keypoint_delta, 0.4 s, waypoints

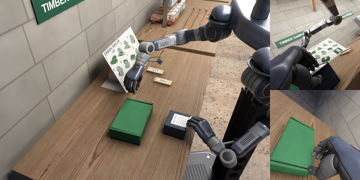R -6 765 947, -8 99 -12, -54 -14 -83, 23, tips 15 28 124, 21 66 125, 4 66 125, -13 66 122, -28 68 109. L 291 841 759, -40 56 73, 27 83 -49, 19, tips 15 -28 124, 21 -63 125, 4 -61 125, -13 -64 121, -27 -66 109. Base. Camera 1767, -1 63 78, 100 1 0

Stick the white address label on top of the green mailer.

R500500500497499497502501504t500500500i500500500m500500499r500500500l500500500 L500500500496488507504511493t500492500i500508500m500507500r500507500l500509500 B500500500
